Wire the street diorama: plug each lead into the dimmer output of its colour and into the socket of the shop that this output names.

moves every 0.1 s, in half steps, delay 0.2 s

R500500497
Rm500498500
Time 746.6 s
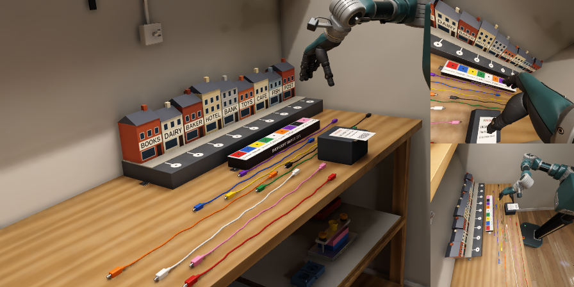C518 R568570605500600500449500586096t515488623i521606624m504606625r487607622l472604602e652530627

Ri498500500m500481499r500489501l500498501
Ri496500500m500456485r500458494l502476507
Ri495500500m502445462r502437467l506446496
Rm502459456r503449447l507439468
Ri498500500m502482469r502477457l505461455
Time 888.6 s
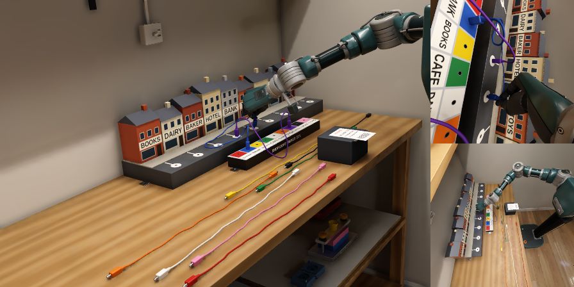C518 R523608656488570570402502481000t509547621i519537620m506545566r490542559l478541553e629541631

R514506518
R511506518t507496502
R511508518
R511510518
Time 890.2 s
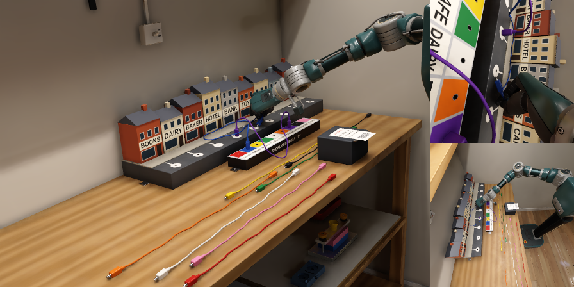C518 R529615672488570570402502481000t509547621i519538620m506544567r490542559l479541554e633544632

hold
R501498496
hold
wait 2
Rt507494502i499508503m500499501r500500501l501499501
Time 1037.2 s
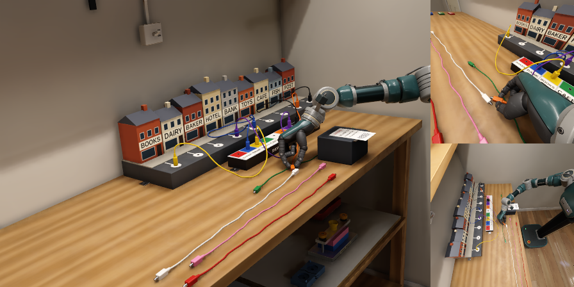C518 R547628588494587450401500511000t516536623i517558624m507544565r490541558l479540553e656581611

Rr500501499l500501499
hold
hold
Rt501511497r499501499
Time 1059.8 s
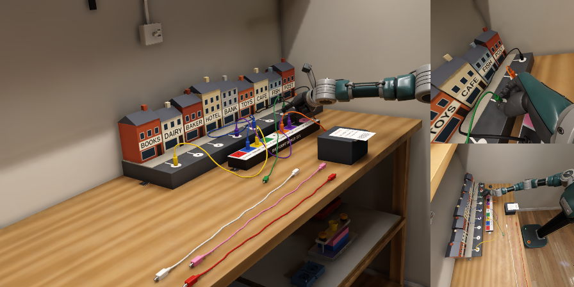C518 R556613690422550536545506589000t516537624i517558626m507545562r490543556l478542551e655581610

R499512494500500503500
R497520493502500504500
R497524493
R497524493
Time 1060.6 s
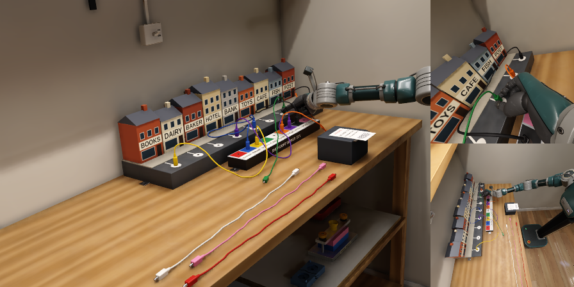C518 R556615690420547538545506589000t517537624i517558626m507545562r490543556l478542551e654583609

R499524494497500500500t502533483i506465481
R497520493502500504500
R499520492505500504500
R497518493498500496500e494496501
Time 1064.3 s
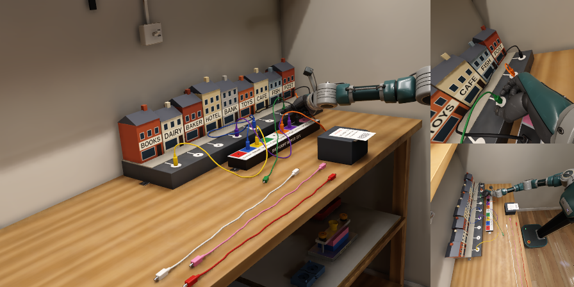C518 R556616690420548537545507589015t515526624i515568625m506544572r490540565l478539558e655582609

R526440464500494500500t501509498i501491498m499500500r500500499l500500499e553484519
R506428455501486498500t502519494i503482494m500500497r500500497l500500498e544474522
R491434444504476495500t499497501i499503501m500500501r499500500l500500501e542472521
R487452436505466494500r500500501
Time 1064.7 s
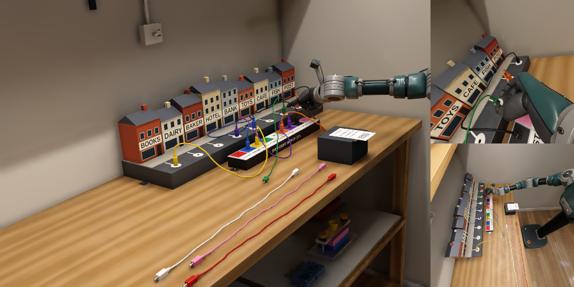C518 R561607685419548535543507590004t516533623i516561624m506544574r490540566l479539559e664581611

R485466432505460494500m500500502l500500502
R485474432505458494500
R483480428505460494500t500498500i500501500
R482484423504460495500
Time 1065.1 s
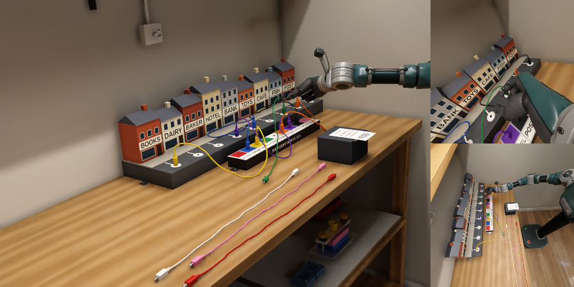C518 R558598672415551517521502598011t515528624i515566625m506544574r490540566l479539560e672576615

R481488417504460495500e521472512
R481492414505458494500e515470513
R479498410505458494500e506474512
R477500409505460494500e500478510
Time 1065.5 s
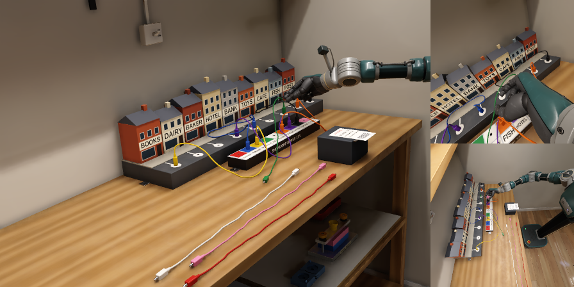C518 R554595656416554494492499600012t515527624i515566625m506544574r490540566l478539560e678571617

R477504406505460494500e495478511
R475506405505460494500e487478511
R475510405504460495500e483478510
R475512405504460495500
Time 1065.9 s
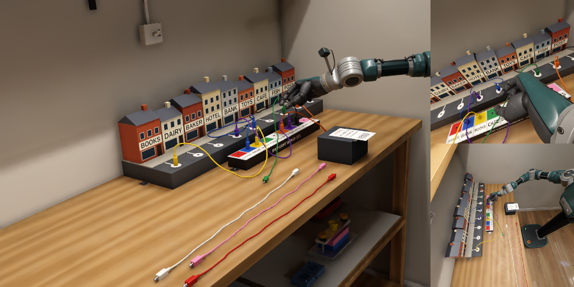C518 R549596636424558472464497593013t515527624i515566625m506544574r490540566l478539560e678566619

R477516406505460494500
R478520408505460494500
R477522409505460494500
R476526414505460494500
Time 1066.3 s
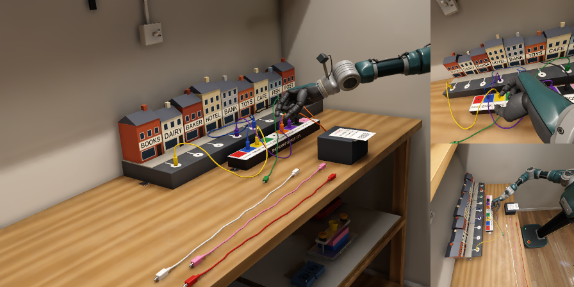C518 R544599617437562454439496579013t515527624i515566625m506544574r490540566l478539560e673563621

R477528416505460494500
R478532422505460494500
R480534426505460494500
R480538429505462494500
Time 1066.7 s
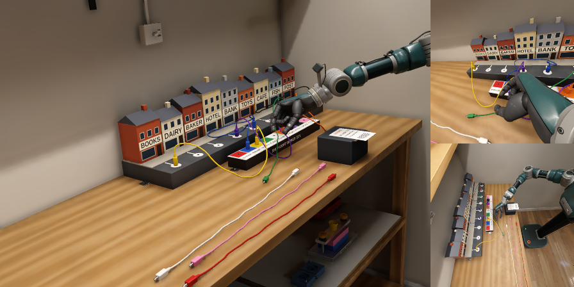C518 R539605599455567440419497558013t515527624i515566625m506544574r490540566l478539560e663557623

R481548427505464494500
R483558431504470495500
R488556449501482498500e467548474
R493546468500492500500
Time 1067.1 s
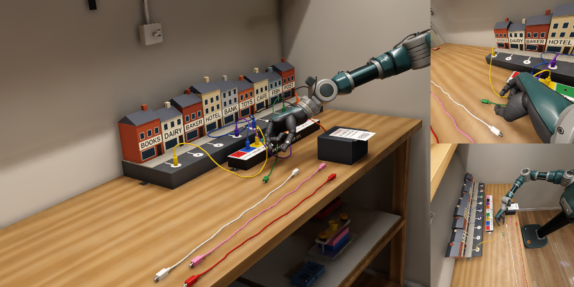C518 R535614584475570433406500535013t515527624i515566625m506544574r490540566l478539560e651558621

R499526484
hold
R500498497
hold
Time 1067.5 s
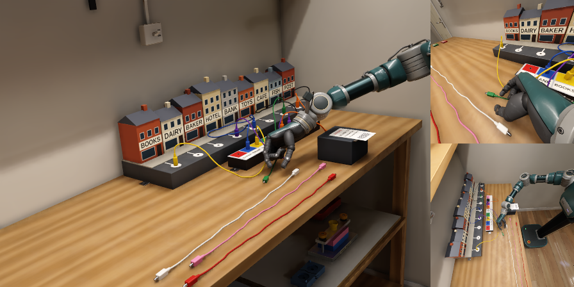C518 R534623579479570432404500529013t515527624i515566625m506544574r490540566l478539560e646565617

hold
R482500484503500500500
R464504471
R461510465
R472516470
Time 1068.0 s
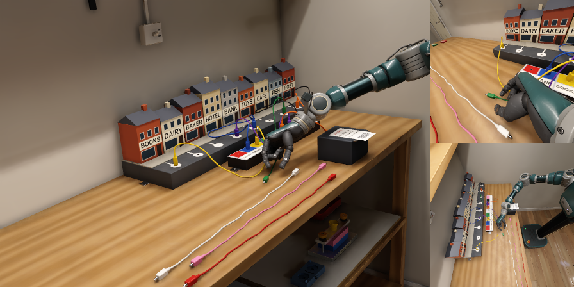C518 R532623577479571432404500529013t515527624i515566625m506544574r490540566l478539560e645565616

R485520477
R493522483502502501500
R498516489
hold
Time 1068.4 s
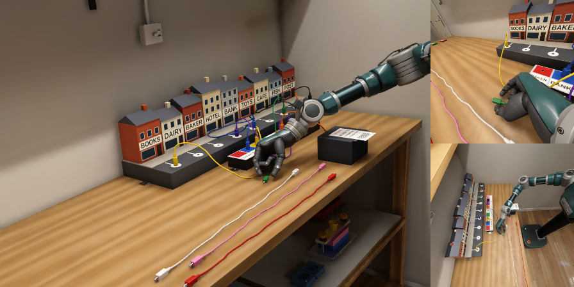C518 R526626572480571433404500529013t515527624i515566625m506544574r490540566l478539560e637567613

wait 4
R501500496
hold
hold
Rt500504500i500495500
R500502497
Rt500504500
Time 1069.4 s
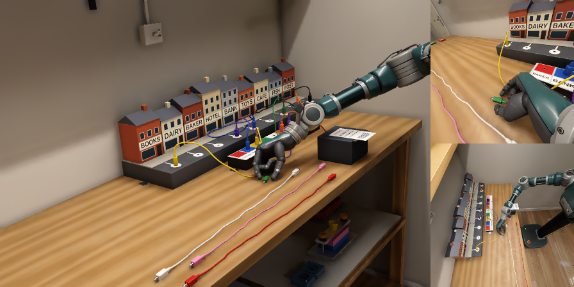C518 R526628571479571433405500530012t515527624i515566625m506544574r490540566l478539560e637568612

Rt499504500i500494500
hold
Rt500504500i501494500
Rt499504500i501494500
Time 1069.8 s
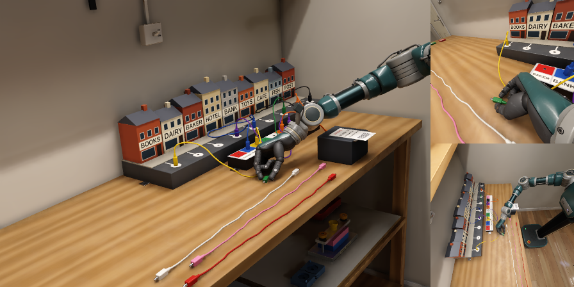C518 R526628571479571433405500530005t516532624i515560626m506544574r490540566l478539560e637568612

Rt500505499i501493498
Rt501518494i503480492m500500498r500500498l500500498
Rt503530488i506470485m500500497r500500497l501500497
Rt503533485i507468483m500500497
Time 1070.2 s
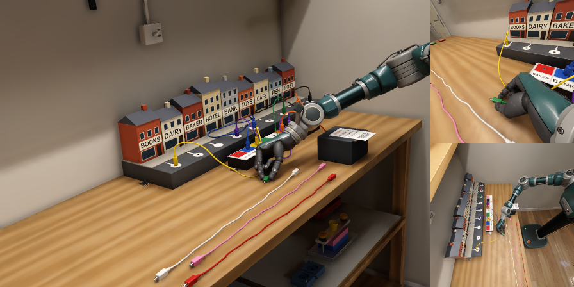C518 R526628571479571433405500530002t516533625i516556626m506544574r490540566l478539560e637568612

Rm500500497r500500497l501501497
Rm500500497r500500497
Rm500500497l500500498
Rm500500497r500500497l500500498
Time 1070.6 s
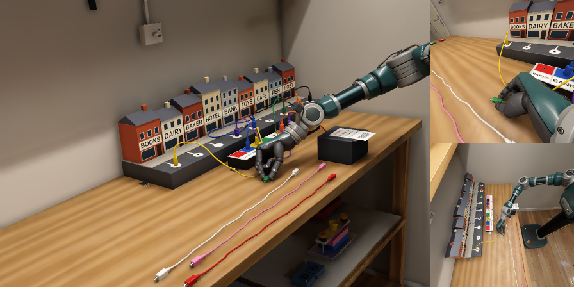C518 R526628571479571433405500530000t516535625i516555626m506544570r490540562l479540556e637568612

hold
Rm500500497r500501497l500501498
hold
Rm500500497l500501498
Rm500501498r500501499
R501500496
R502484497502498501500
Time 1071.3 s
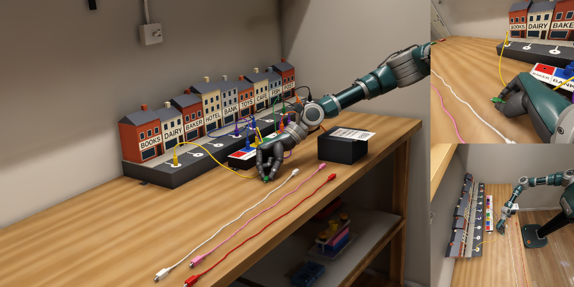C518 R526628571479571433405500530000t516535624i516555626m506544564r490541557l478541552e637568612

R501464498508494503500m500500499r499501499l500501499e498470513
R502448501515488506500t502526489i505473487
R502444504523484509500t501518494i504481493m500501498
R503448510529480511500t501515495i503483494r500501499
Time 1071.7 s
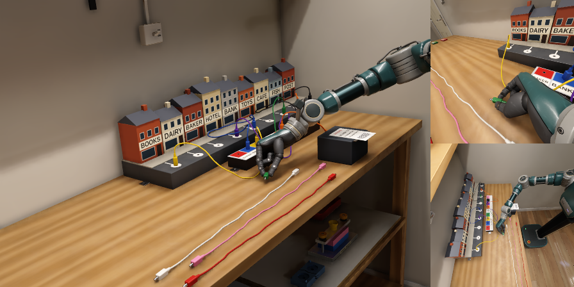C518 R526624572480573435404497527000t516535624i516555626m507545563r490542556l478542551e637565613

R502448514531478512500t501515495
R503450520531478512500i493486494m500500501
R506452526529478511500i499483493
R507456532529478511500
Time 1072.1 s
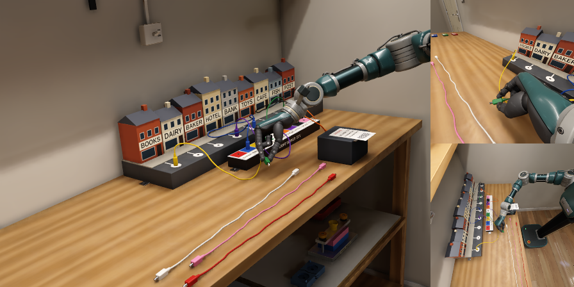C518 R527613575482584448402486511000t511535624i518555627m506546562r490543556l478542551e637557616

R506460536531478512500t503516495i503482493e512476511
R508464540531478512500
R507466542531478512500t501516495
R507468545529480511500
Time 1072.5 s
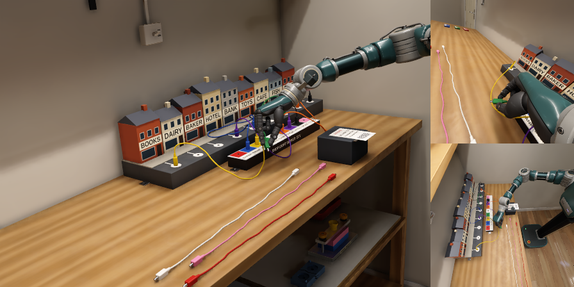C518 R528605583482592465403477492001t512534624i516555626m507546563r490543556l478542551e639552619

R508470547531480512500
R509476549531478512500t501516495
R510480551531478512500
R508484553529478511500
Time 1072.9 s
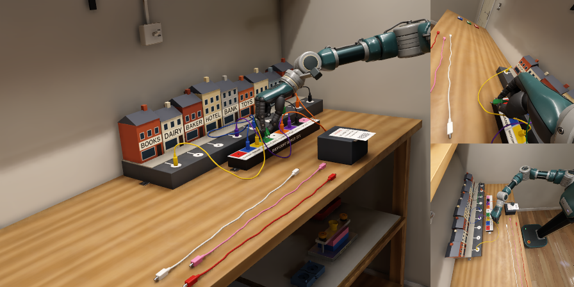C518 R529599594478596482408473472001t510534624i516555626m507546563r490543556l478542551e642549621

R508486550531478512500
R508492550532478511500
R508496550532480511500e510500503
R509502549531480512500e508502503
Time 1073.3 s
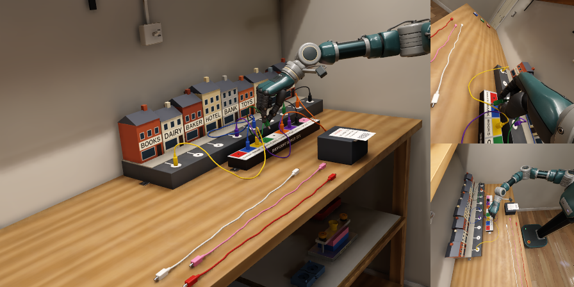C518 R531596606471596499416474452000t507535624i516554626m507546563r490543556l478542551e645549622

R508504547531478512500
R507510545531478512500
R505514541531478512500
R506520536531478512500
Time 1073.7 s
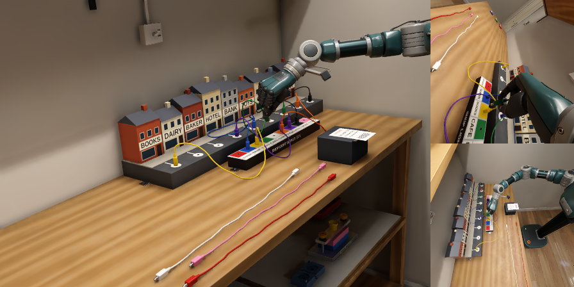C518 R532596617463592514426480435000t507535624i516554626m507546563r490543556l478542551e648550622

R505524534531478512500
R503528530531480512500
R502534524531480512500
R501538518529480511500
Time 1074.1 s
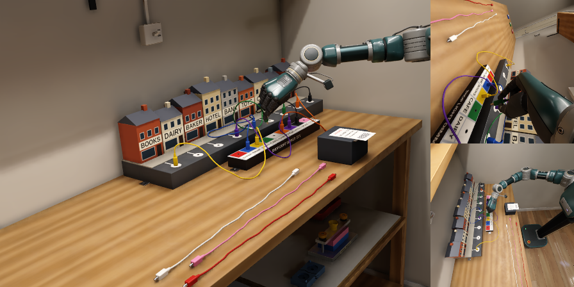C518 R533601626452584527439490421000t507535624i516554626m507546563r490543556l478542551e649554622

R501542513527480510500
R501534506523484509500
R500526503518488506500
R500512500510494503500e497504498
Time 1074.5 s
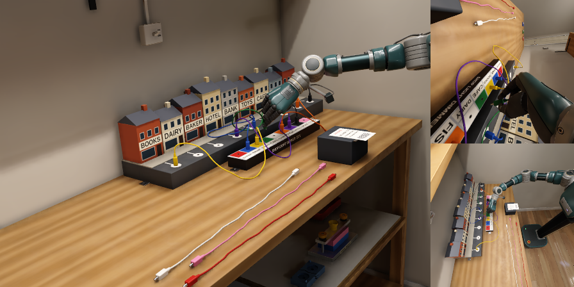C518 R533608630442573535451503413000t507535624i516554626m507546563r490543556l478542551e650559620

Re496500499
hold
hold
hold
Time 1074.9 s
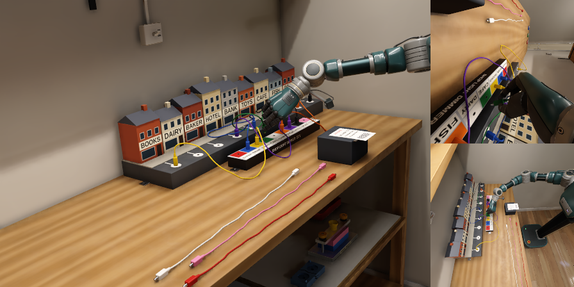C518 R533611631439570537455507411000t506535624i516554626m507546563r490543556l478542551e650561620

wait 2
Rt504514496i503484494
Rt505512497i503486495
Rt505511497i502488495
Rt506510498i501489496
Ri500491496
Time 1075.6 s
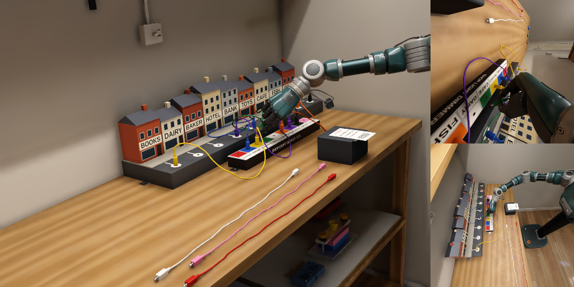C518 R533611631439570537455507411000t506535624i518553626m507546563r490543556l478542551e650561620

Rt506510498
Rm500499500
Ri501491497r500500501
Rt504510497m500499501l501499501
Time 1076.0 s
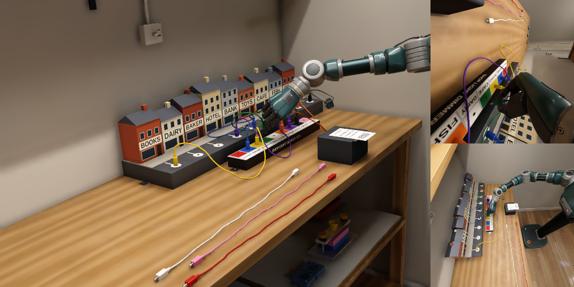C518 R533611631439570537455507411002t508534624i516554626m507546563r490543556l478542551e650561620

hold
hold
Rt503509498
Rt503508498i501491497m500500501r500500501
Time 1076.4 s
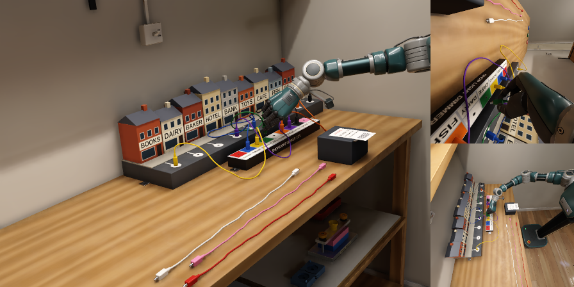C518 R533611631439570537455507411001t509534624i516555626m507545564r490543557l479541551e650561620

Rt504507499i502492498l500500501
Ri501493498m500500502r500499502l500500502
Rm500500502l500499502
Rt503507499m500499502r500499502
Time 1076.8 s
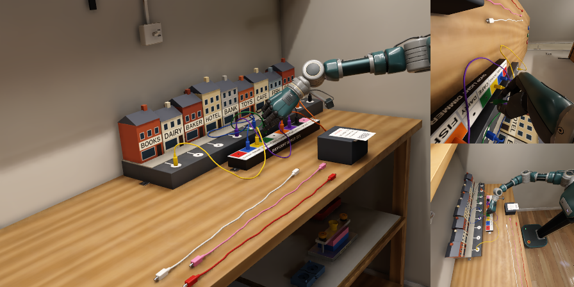C518 R533611631439570537455507411002t510533624i517555626m507545565r490543558l478541552e650561620

Rm500499502l501499501
hold
hold
R501500498492500504500
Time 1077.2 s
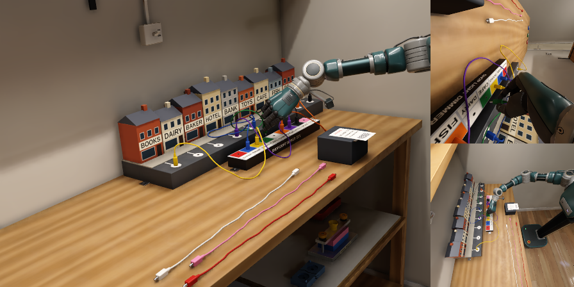C518 R533611631439570537455507411002t511533625i516555626m507544567r490541560l479540554e650561620

R501502498484500505500
R503504500475500507500
R503502500471500509500
R503506500475500507500
